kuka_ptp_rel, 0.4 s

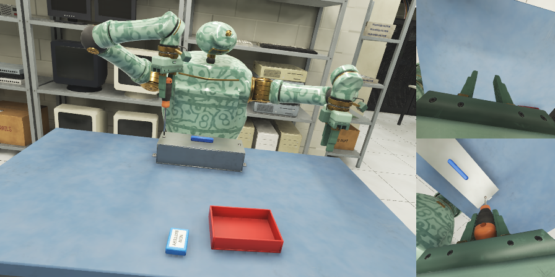R joints 139 37 -88 109 -101 126 -28, 424 -141 234, 1 0 -100, 86 -50 0, 31. L joints 116 64 -81 92 151 -141 -6, 519 398 149, 0 0 -100, 100 -1 0, 36. Torso joints 205. Base. Camera 1380 -23 463, -93 4 -36, 0 99 12

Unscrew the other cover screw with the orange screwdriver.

R: PTP_REL {A1 -2.59, A2 -0.10, A3 3.26, A4 0.19, A5 -2.62, A6 2.60, A7 47.83}
R: GRIP(0.2)
